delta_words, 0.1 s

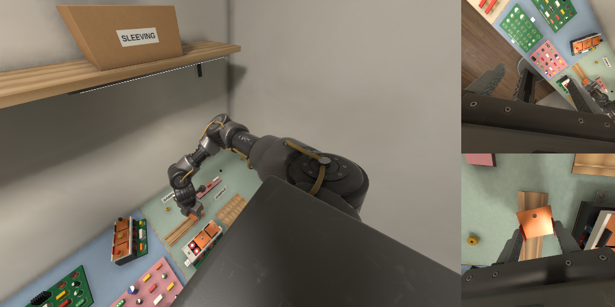R -182 740 336, 0 100 0, 90 0 -44, 55. L -470 248 -84, 0 100 0, 14 0 99, 110. Base. Head -52 44. Camera 806, 0 69 72, 100 0 0

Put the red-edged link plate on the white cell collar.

R right 4 up 12 near 18 ccw 20 close 10 L right 0 B500500500
